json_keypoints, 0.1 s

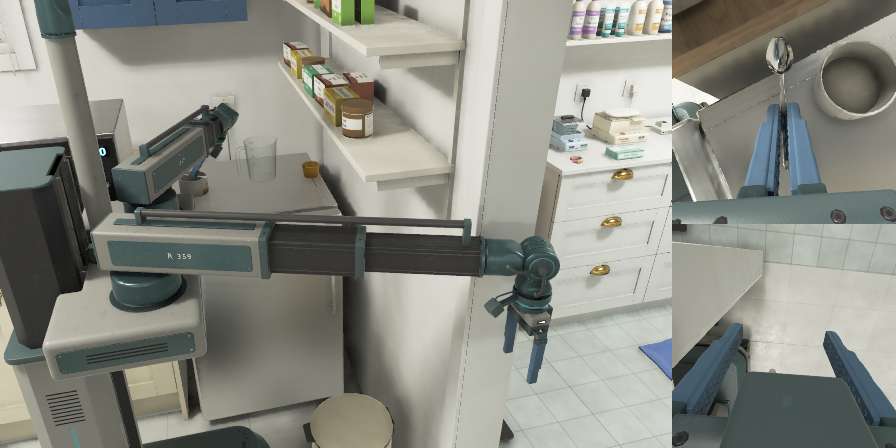R 748 -424 925, 0 0 -100, 0 -100 0, 80. L 154 644 964, -51 21 -83, 38 92 0, 6. Camera 188 -1194 1706, 21 86 -47, 97 -25 -1
{"right": {"points": [748.3, -424.2, 1044.6, 748.1, -374.3, 924.5, 748.1, -474.3, 924.6]}, "left": {"points": [215.4, 619.4, 1064.2, 159.3, 656.5, 964.0, 149.3, 632.3, 964.1]}}

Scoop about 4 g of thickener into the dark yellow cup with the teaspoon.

{"right": {"points": [748.2, -424.3, 1044.5, 748.0, -374.4, 924.5, 748.1, -474.4, 924.6]}, "left": {"points": [224.1, 636.0, 1064.3, 179.1, 685.7, 964.0, 164.6, 666.3, 963.9]}}
